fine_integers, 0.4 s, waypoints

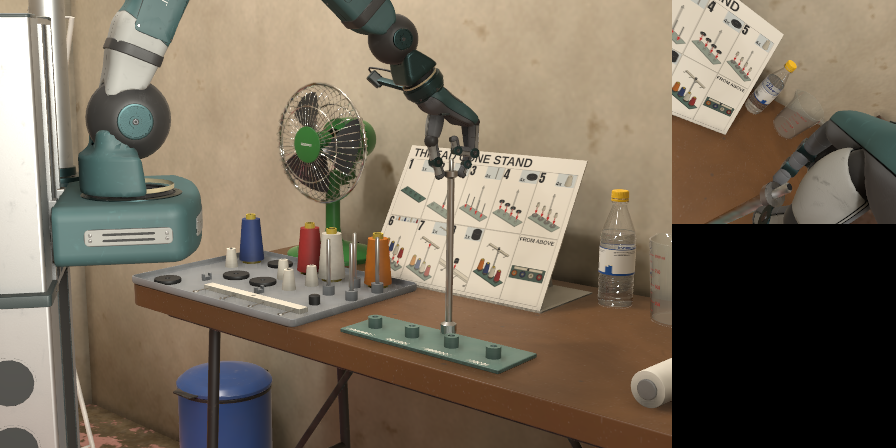R 561 118 1025, 0 0 -100, 98 20 0, 14, tips 16 26 124, 16 64 125, 7 45 69. Base. Camera 114 -1384 1233, 17 97 -19, 99 -17 0
56061,11841,102459,19810,24370,-35,1399,1638,2558,12439,1608,6420,12529,674,4493,6947,0,0,0

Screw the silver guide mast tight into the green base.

56021,11859,102437,19795,24416,14,77,370,3568,12424,2853,5460,12468,671,4485,6949,2,1,-6
